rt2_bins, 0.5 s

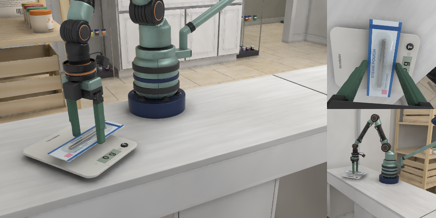R 188 -257 51, -1 1 -100, 83 56 0, 64. Camera 897 -397 402, -84 39 -38, 43 90 -2

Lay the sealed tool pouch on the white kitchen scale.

0 125 120 119 128 128 132 54
